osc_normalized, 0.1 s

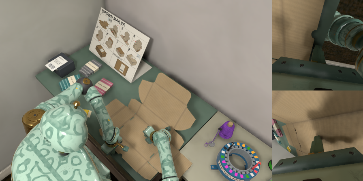R 481 -19 15, 13 58 -81, 6 -82 -57, 0. L 273 48 12, -4 1 -100, -100 -2 4, 0. Base. Camera -30 -419 1258, 45 43 -79, 69 -72 0

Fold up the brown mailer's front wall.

[0.000, 0.000, 0.000, 0.000, 0.000, 0.000, 1.00, 0.018, 0.000, 0.001, 0.000, 0.000, 0.000, 1.00, 0.000, 0.000, 0.000]
